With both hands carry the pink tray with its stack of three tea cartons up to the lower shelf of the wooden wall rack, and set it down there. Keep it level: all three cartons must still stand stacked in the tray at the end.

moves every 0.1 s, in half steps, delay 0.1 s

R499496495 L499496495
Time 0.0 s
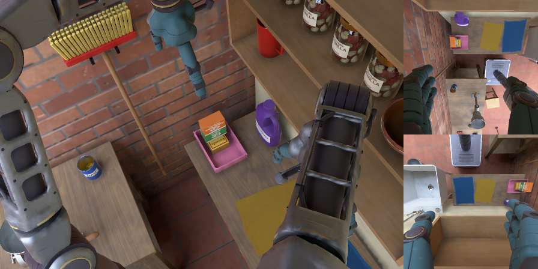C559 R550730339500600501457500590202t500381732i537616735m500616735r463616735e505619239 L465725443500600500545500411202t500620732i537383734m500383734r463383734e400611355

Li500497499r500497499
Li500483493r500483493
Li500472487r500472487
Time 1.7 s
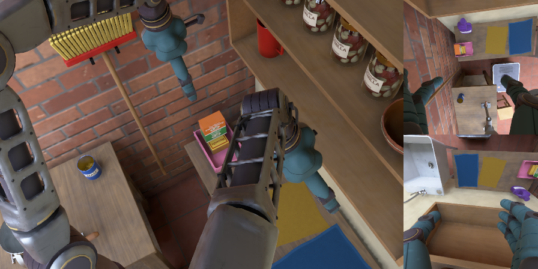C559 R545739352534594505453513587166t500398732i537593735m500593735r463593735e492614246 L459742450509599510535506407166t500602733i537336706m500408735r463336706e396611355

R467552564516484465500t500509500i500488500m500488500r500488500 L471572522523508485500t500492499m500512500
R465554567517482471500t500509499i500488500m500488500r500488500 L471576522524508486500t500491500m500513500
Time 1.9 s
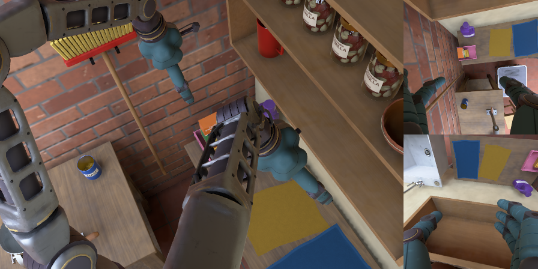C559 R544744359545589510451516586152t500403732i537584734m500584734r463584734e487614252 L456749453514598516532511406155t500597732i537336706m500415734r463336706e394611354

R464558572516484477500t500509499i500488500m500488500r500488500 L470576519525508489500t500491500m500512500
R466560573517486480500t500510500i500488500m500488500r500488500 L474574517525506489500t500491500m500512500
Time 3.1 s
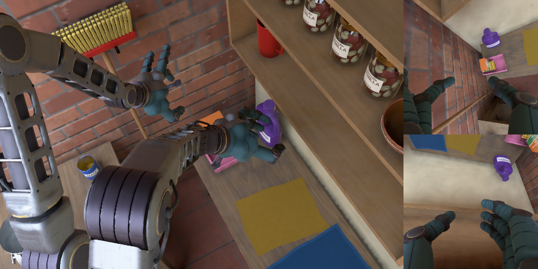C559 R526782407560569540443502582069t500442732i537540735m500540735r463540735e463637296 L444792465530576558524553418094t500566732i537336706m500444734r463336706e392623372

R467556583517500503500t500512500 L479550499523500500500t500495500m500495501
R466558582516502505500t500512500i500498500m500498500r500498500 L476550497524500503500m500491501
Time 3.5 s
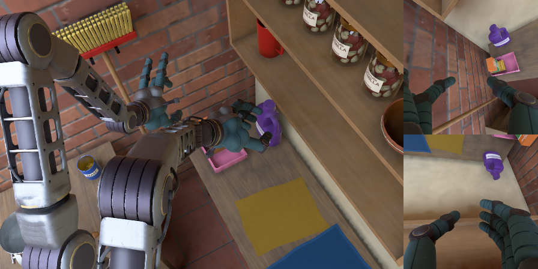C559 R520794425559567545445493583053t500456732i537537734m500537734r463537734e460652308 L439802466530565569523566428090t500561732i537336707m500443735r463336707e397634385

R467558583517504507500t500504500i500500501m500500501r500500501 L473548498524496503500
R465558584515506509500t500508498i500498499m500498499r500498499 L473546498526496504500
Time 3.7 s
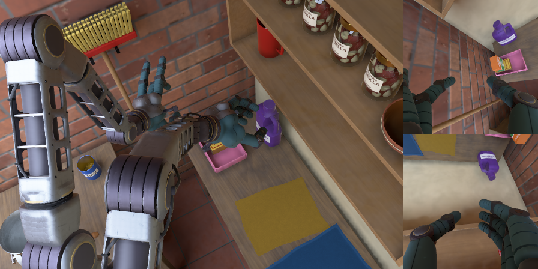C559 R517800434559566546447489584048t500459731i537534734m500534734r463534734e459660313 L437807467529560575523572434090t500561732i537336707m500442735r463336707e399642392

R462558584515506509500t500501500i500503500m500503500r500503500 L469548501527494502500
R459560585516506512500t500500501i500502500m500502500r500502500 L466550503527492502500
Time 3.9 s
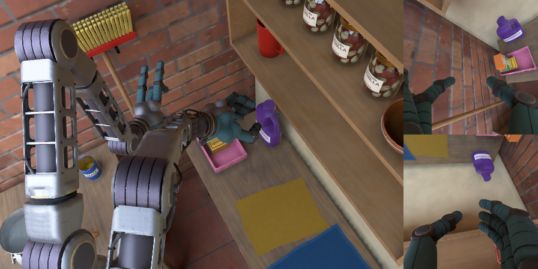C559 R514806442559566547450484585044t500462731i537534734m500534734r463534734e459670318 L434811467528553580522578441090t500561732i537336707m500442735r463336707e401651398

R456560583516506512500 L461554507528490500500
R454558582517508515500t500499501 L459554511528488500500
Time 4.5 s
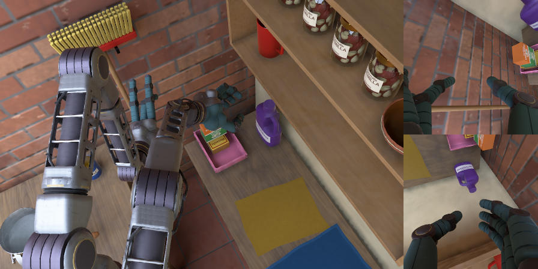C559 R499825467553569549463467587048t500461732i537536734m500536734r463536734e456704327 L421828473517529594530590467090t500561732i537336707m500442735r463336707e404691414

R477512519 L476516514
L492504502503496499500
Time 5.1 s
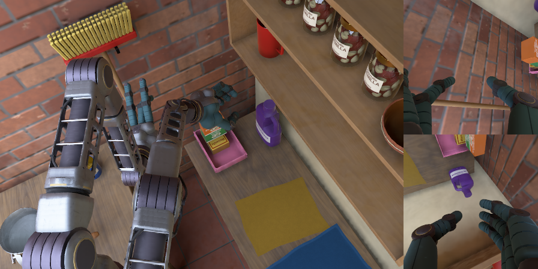C559 R495828471551569552464463585048t500461732i537536734m500536734r463536734e454713328 L417832476512523597532591474090t500561732i537336707m500442735r463336707e403703417

hold
hold
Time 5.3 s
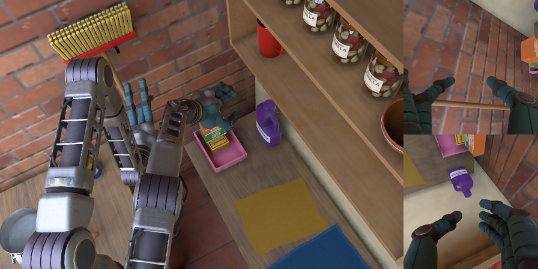C559 R495828472550569552464462585048t500461732i537536734m500536734r463536734e455713328 L417832476512523596532591474090t500561732i537336707m500442735r463336707e403703417

hold
R498492492 L500494496
R498490492 L500492496
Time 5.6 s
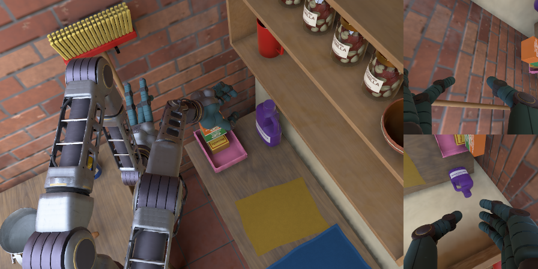C559 R495828472550569552464463585048t500461732i537536734m500536734r463536734e455713328 L417832476512523596532591474090t500561732i537336707m500442735r463336707e403703417

R498490492 L499492495
hold
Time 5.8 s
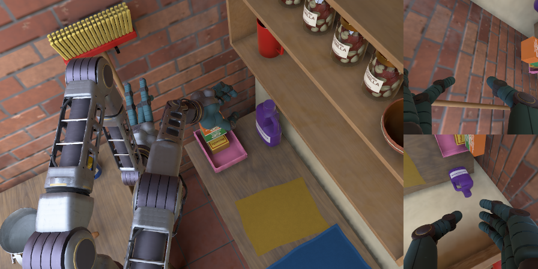C559 R495828471550569552464462585048t500461732i537536734m500536734r463536734e455712328 L417831476512523596532591474090t500561732i537336707m500442735r463336707e403702416

hold
L499496497
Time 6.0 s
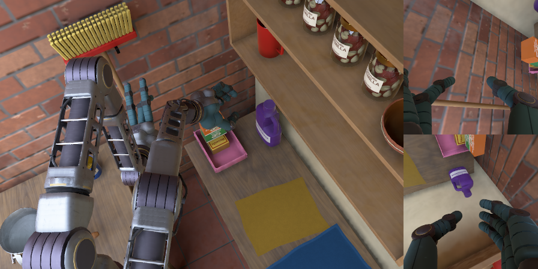C559 R495827471550569552464462585048t500461732i537536734m500536734r463536734e455711328 L417831476512524596532591474090t500561732i537336707m500442735r463336707e403702416

hold
R499496495
R499500495 L499502497
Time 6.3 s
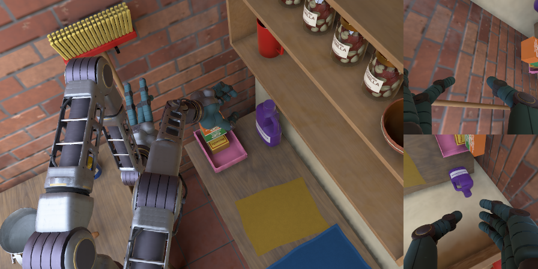C559 R495827471550569552464463585048t500461732i537536734m500536734r463536734e455711328 L417831476512523596532591474090t500561732i537336707m500442735r463336707e403702416

R499508495e502534501 L499508497e497518501
R499516495e502542501 L499516497e496526500
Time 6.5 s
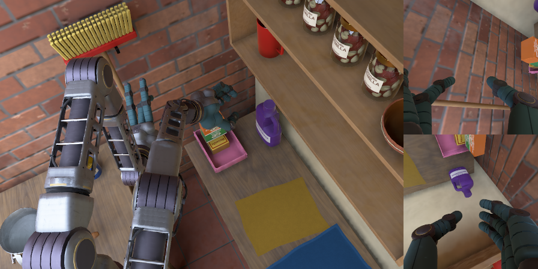C559 R495828471550569552464463585048t500461732i537536734m500536734r463536734e455712328 L417832476512524596532591474090t500561732i537336707m500442735r463336707e403702417

R499526495e500550500 L499524497e496532500
R499530495e497554501 L499530497e500538500
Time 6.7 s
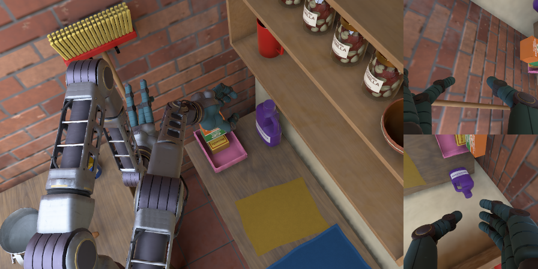C559 R495831471550569552464463585048t500461732i537536734m500536734r463536734e455714328 L417834476512524596532591474090t500561732i537336707m500442735r463336707e402704417

R498532496e499558502 L498534496e500544500
R499540495e499566502 L498542496e502552501
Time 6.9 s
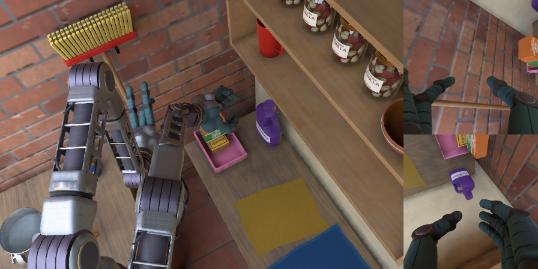C559 R495834471550569552464463585048t500461732i537536734m500536734r463536734e455717328 L417838476512524596532591474090t500561732i537336707m500442735r463336707e402708416

R499548495e497572501 L498548496e499558502
R499548495e497572501 L499548497e499558502
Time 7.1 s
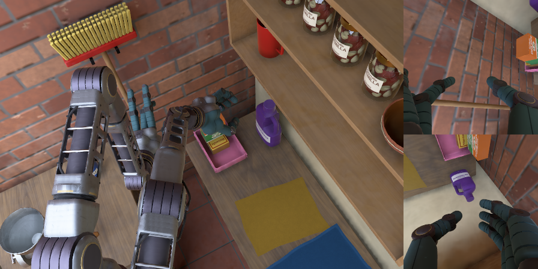C559 R495839471550569552464463585048t500461732i537536734m500536734r463536734e455722328 L417843476512523596532591474090t500561732i537336707m500442735r463336707e402712417

R498546496e497570501 L499544497e500554500
R499542495e497566501 L499540497e500550500
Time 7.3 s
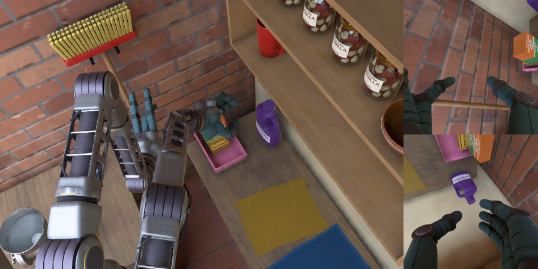C559 R495845471550569552464463585048t500461732i537536734m500536734r463536734e455727328 L417849476512523596532591474090t500561732i537336707m500442735r463336707e402718417

R499538495e497564501 L499538497e500548500
R499538495e497562501 L499538497e500548500
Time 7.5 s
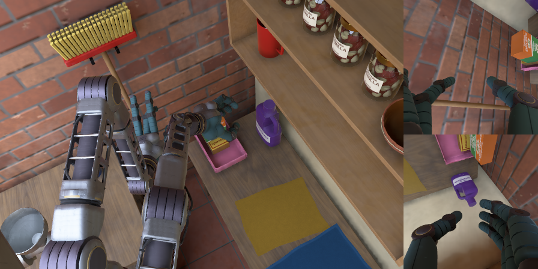C559 R495850471550569552464463585048t500461732i537536734m500536734r463536734e455732328 L417853476512523596532591474090t500561732i537336707m500442735r463336707e402723417

R498538496e499564502 L499540497e500550500
R499538495e500564500 L499540497e500548500
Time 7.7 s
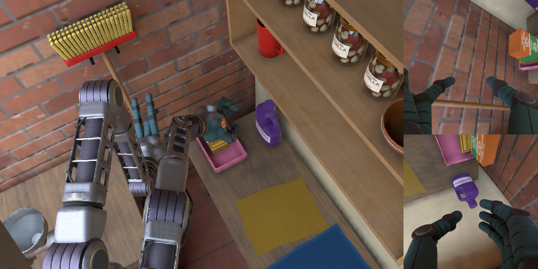C559 R495854471550569552464462585048t500461732i537536734m500536734r463536734e455736328 L417857476512523596532591474090t500561732i537336707m500442735r463336707e402727417

R500538496e500564500 L499540497e500548500
R500540496e500564500 L499540497e500548500
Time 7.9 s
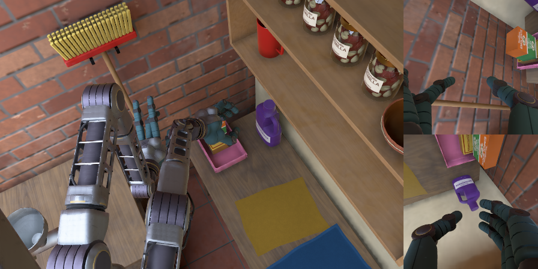C559 R495858471550569552464463585048t500461732i537536734m500536734r463536734e455741328 L417862476512523596532591474090t500561732i537336707m500442735r463336707e402732417

R499544495e497568501 L498544496e502552501
R499538495e497562501 L498538496e500548500
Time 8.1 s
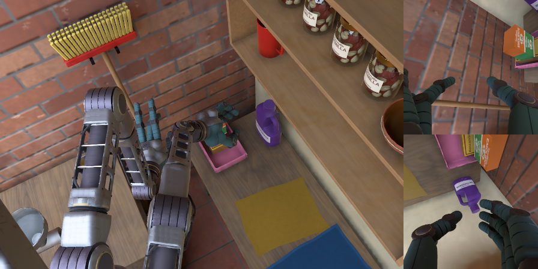C559 R495863471550569552464463585048t500461732i537536734m500536734r463536734e455746328 L417867476512523596532591474090t500561732i537336707m500442735r463336707e402736417

R498538496e497562501 L499538497e500548500
R498538496e500562500 L499538497e500546500
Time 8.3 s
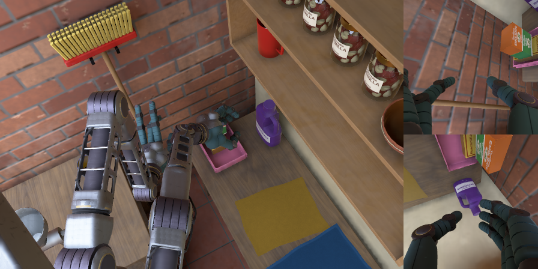C559 R495867471550569552464462585048t500461732i537536734m500536734r463536734e455750328 L417871476512523596532591474090t500561732i537336707m500442735r463336707e402741417

R499540495e500564500 L499538497e500548500
R500536496e500562500 L499538497e500548500
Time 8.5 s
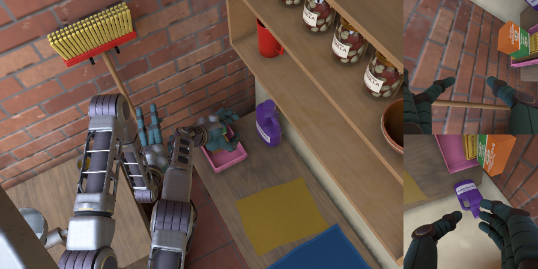C559 R495872471550569552464463585048t500461732i537536734m500536734r463536734e455755328 L417875476512523596532591474090t500561732i537336707m500442735r463336707e402745417

R499540495e497564501 L499542497e500552500
R498540496e497564501 L499542497e500550500
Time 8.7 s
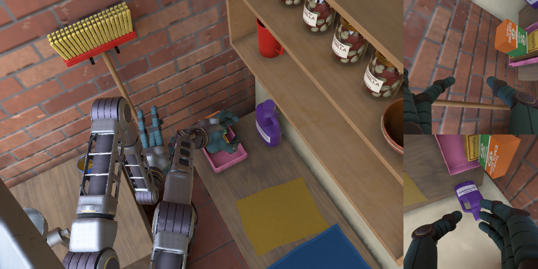C559 R495876471550569552464463585048t500461732i537536734m500536734r463536734e455759328 L417880476512523596532591474090t500561732i537336707m500442735r463336707e402750417

R498544496e497568501 L499544497e500552500
R500544496e500568500 L499544497e500554500
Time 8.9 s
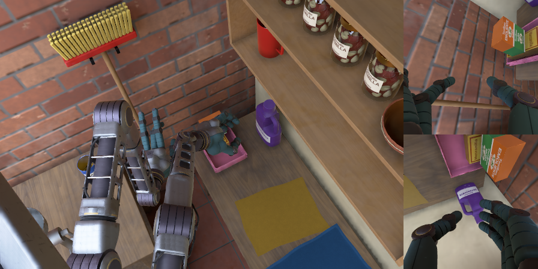C559 R495881471550569552464462585048t500461732i537536734m500536734r463536734e455764328 L417885476512523596532591474090t500561732i537336707m500442735r463336707e402754417

R499546495e500568500 L499546497e500556500
R500544496e500568500 L499546497e500556500
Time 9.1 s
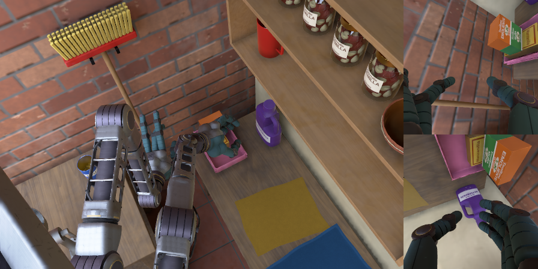C559 R495886471550569552464463585048t500461732i537536734m500536734r463536734e455769328 L417890476512523596532591474090t500561732i537336707m500442735r463336707e402759417

R498544496e497568501 L499544497e500554500
R500544496e497568501 L499544497e500552500
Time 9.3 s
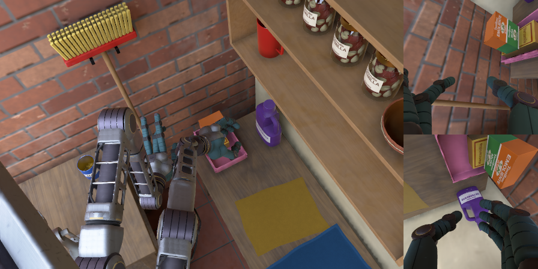C559 R495891471550569552464463585048t500461732i537536734m500536734r463536734e455774328 L417895476512523596532591474090t500561732i537336707m500442735r463336707e402764417

R498544496e499566502 L499542497e500552500
R500538496e500562500 L499540497e500548500
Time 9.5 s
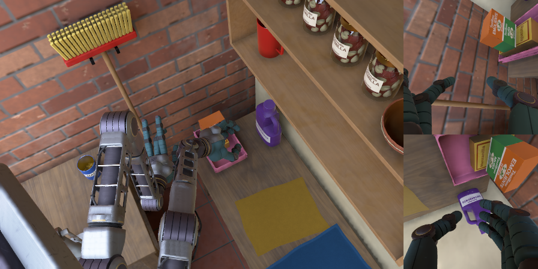C559 R495896471550569552464463585048t500461732i537536734m500536734r463536734e455779328 L417900476512523596532591474090t500561732i537336707m500442735r463336707e402769417

R498540496e500562500 L499542497e500550500
R499542495e500566500 L499544497e500554500
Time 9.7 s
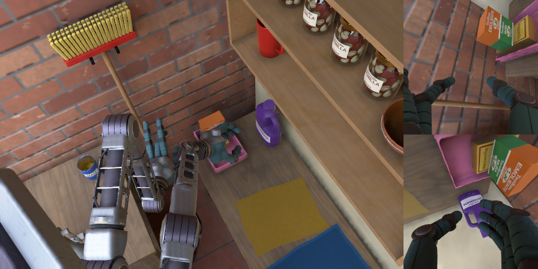C559 R495900471551569552464463585048t500461732i537536734m500536734r463536734e455784328 L417904476512523596532591474090t500561732i537336707m500442735r463336707e402774417

R499548495e497568501 L499546497e500556500
R499544497e497566501 L498544499e500554500
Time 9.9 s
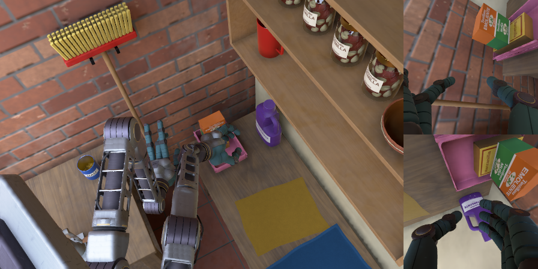C559 R495905471550569552464463585048t500461732i537536734m500536734r463536734e455788328 L417909476512523596532591474090t500561732i537336707m500442735r463336707e402779417

R498544496e497566501 L498544499e500554500
R499542497e500566500 L499542497e500552500
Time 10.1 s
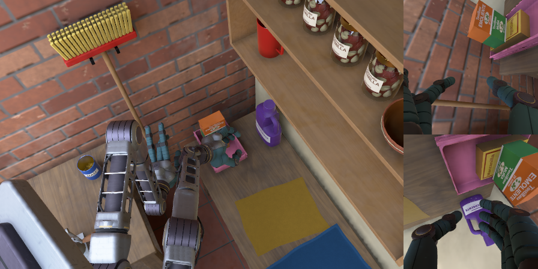C559 R495910471550569552464462585048t500461732i537537734m500536734r463536734e455793328 L417914476512523596532591474090t500561732i537336707m500442735r463336707e402784417

R500542496e500566500 L499544497e500552500
R500542496e500564500 L499544497e500552500
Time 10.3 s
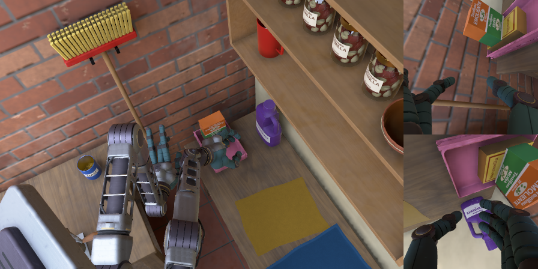C559 R495915471550569552464463585048t500461732i537536734m500536734r463536734e455798328 L417919476512523596532591474090t500561732i537336707m500442735r463336707e402789417

R499540495e500562500 L499542497e500550500
R498536496e500558500 L499534497e498546499
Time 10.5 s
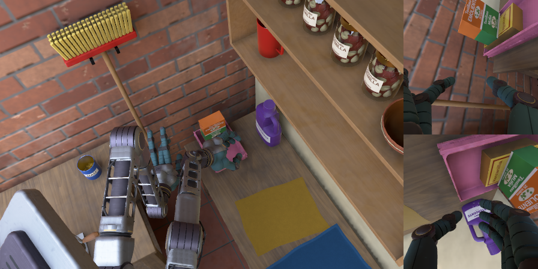C559 R495920471550569552464463585048t500461732i537536734m500536734r463536734e455803328 L417924476512523596532591474090t500561732i537336707m500442735r463336707e402794417

R499528497e500552500 L499528497e498538499
R499522497e500544500 L499522497e500530500
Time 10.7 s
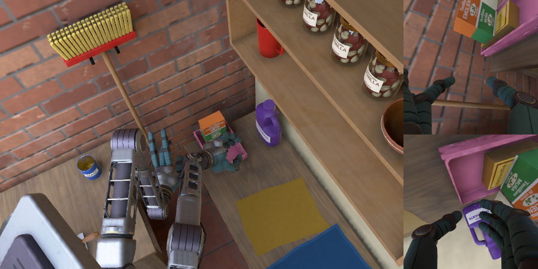C559 R495924471550569552464462585048t500461732i537536734m500536734r463536734e455807328 L417928476512523597532591474090t500561732i537336707m500442735r463336707e402798417

R499514497e500536500 L499516497e500524500
R498506496 L501508498e504518500
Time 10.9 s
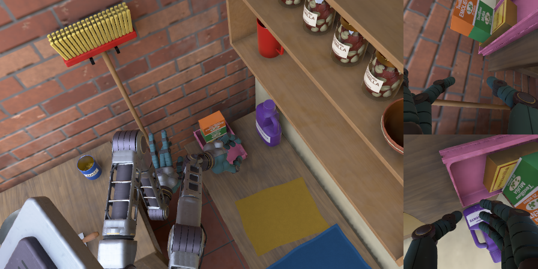C559 R495926471550569552464462585048t500461732i537536734m500536734r463536734e455810328 L417930476512523596532591474090t500561732i537336707m500442735r463336707e402801416

L499504497e500514500
Le497506501
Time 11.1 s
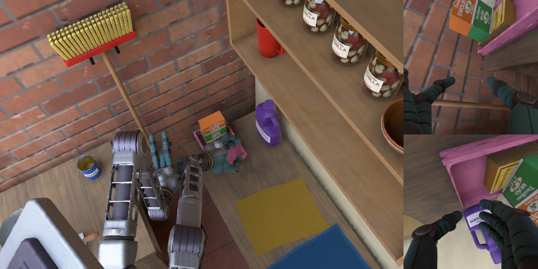C559 R495927471550569552464463585048t500461732i537536734m500536734r463536734e455812328 L417931476512523596532591474090t500561732i537336707m500442735r463336707e402802416

hold
hold
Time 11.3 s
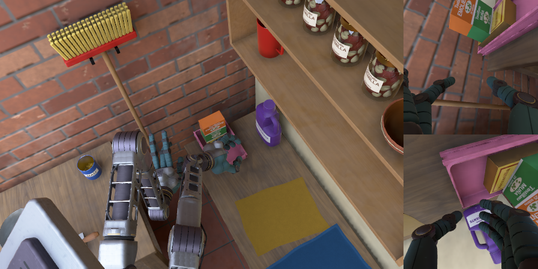C559 R495927471550569552464462585048t500461732i537536734m500536734r463536734e455812328 L417931476512523596532591474090t500561732i537336707m500442735r463336707e402802416

R500498496
Rt500501500
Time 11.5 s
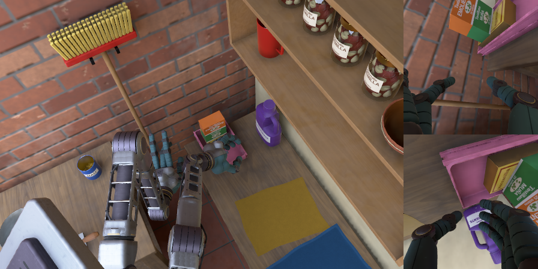C559 R495927471550569552464463585048t500461732i537536734m500536734r463536734e455812328 L417931476512523596532591474090t500561732i537336707m500442735r463336707e402802416

R502504492t500505500i500495500m500495500r500495500 L501504498
R505516484501498498500 L501514498503500499500
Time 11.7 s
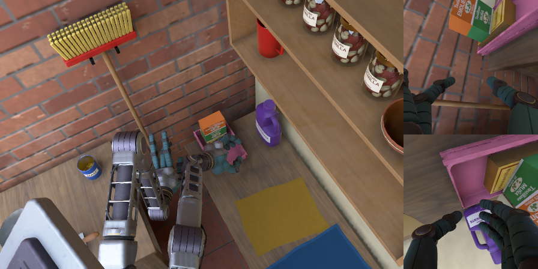C559 R495927471550569552464462585047t500461732i537536734m500536734r463536734e455812328 L417931476512523596532591474090t500561732i537336707m500442735r463336707e402802416

R507534481501496498500t500505500 L503528499504502500500
R506546482t500505500i500495500m500495500r500495500 L503540499506502501500
